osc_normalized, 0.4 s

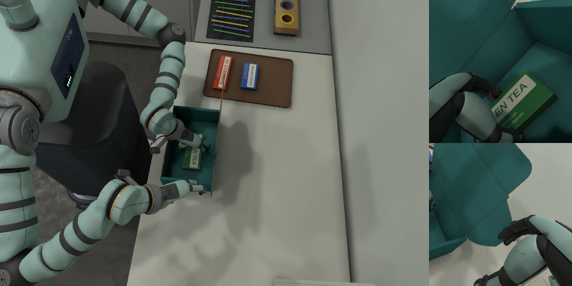R 441 -301 182, 19 9 -98, 89 41 21, 65, tips 13 0 105, 18 78 105, 3 78 105. L 432 -109 18, 0 1 -100, -100 0 0, 52, tips 13 -8 105, 18 -73 106, 4 -73 105. Base. Camera 511 -502 941, -1 42 -91, 100 9 3

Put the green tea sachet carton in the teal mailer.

[0.000, 0.000, 0.000, 0.000, 0.000, 0.000, -0.61, 0.000, 0.000, 0.000, 0.000, 0.000, 0.000, 0.000, 0.000, 0.000, 0.001, -0.002, -0.006, 0.000, 0.000, 0.000, -0.46, -0.008, 0.132, 0.013, 0.000, -0.085, 0.001, -0.001, -0.067, 0.005, 0.000, 0.000, 0.000]
